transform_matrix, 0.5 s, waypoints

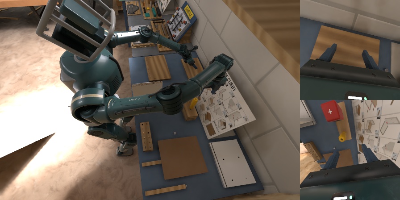R 603 -141 1093, -1 -4 -100, 100 4 -1, 70. L 739 290 883, 65 1 -76, 0 -100 0, 80. Base. Camera 227 -525 1712, 9 53 -85, 99 -15 1
right matrix: -0.041 0.999 -0.008 0.603 0.998 0.041 -0.041 -0.141 -0.041 -0.010 -0.999 1.093; gripper: 0.070
left matrix: 0.759 0.004 0.651 0.739 0.000 -1.000 0.006 0.290 0.651 -0.005 -0.759 0.883; gripper: 0.080
base: 0.000 0.000 0.000

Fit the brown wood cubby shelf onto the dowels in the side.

right matrix: -0.041 0.999 -0.011 0.603 0.998 0.041 -0.042 -0.142 -0.041 -0.012 -0.999 1.093
left matrix: 0.759 0.006 0.651 0.733 0.001 -1.000 0.007 0.290 0.651 -0.005 -0.759 0.844
